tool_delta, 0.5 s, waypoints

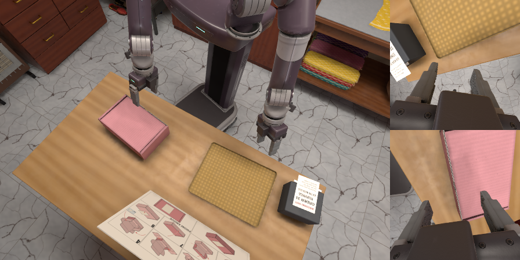R -182 699 463, -12 98 -17, -61 -21 -76, 84. L 271 728 273, 8 93 -36, -40 36 84, 58. Base. Camera 1656, 1 91 42, 100 -1 0

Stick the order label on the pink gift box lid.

R500500500 L428430518527509517497 B500500500
